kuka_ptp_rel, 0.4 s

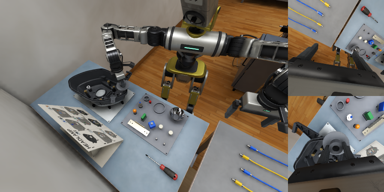R joints 91 90 -84 127 -85 95 -94, 307 -359 200, -1 1 -100, 75 67 0, 40. L joints 124 44 -103 87 -66 102 -138, 459 240 366, 0 0 -100, 0 -100 0, 110. Torso joints 394. Base. Camera 763 -15 836, -52 -23 -82, -32 94 -7

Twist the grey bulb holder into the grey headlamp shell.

R: PTP_REL {A1 -2.34, A2 8.03, A3 -1.88, A4 -15.76, A5 -2.91, A6 -3.00, A7 -25.70}
R: GRIP(29.8)
L: PTP_REL {A1 0.21, A2 -0.21, A3 0.10, A4 -0.43, A5 0.15, A6 0.34, A7 -0.13}
SET_torso({t1 -2.8})
